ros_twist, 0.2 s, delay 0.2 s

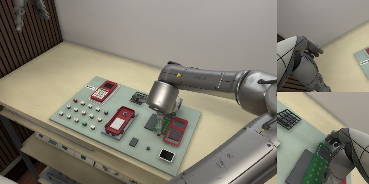R 595 -224 21, 3 0 -100, 99 -15 3, 104, tips 7 -24 126, 25 126 126, 6 126 127, -11 127 123. L 595 262 323, 0 0 -100, -100 0 0, 104, tips 9 10 133, 25 -112 135, 7 -113 135, -11 -113 131. Camera 25 -299 628, 73 23 -65, 32 -95 2

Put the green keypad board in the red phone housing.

right_twist: {linear: {x: 0.009, y: -0.002, z: 0.065}, angular: {x: 0.00, y: 0.00, z: -0.13}}
right_gripper: {position: 0.104}
right_thumb: {thumb_x: 0.000, thumb_y: 0.000, thumb_z: 0.000}
right_index: {index_x: 0.000, index_y: 0.000, index_z: 0.000}
right_middle: {middle_x: 0.000, middle_y: 0.000, middle_z: 0.000}
right_ring: {ring_x: 0.000, ring_y: 0.000, ring_z: 0.000}
left_twist: {linear: {x: 0.000, y: 0.000, z: 0.000}, angular: {x: 0.00, y: 0.00, z: 0.00}}
left_gripper: {position: 0.104}
left_thumb: {thumb_x: 0.000, thumb_y: 0.000, thumb_z: 0.000}
left_index: {index_x: 0.000, index_y: 0.000, index_z: 0.000}
left_middle: {middle_x: 0.000, middle_y: 0.000, middle_z: 0.000}
left_ring: {ring_x: 0.000, ring_y: 0.000, ring_z: 0.000}
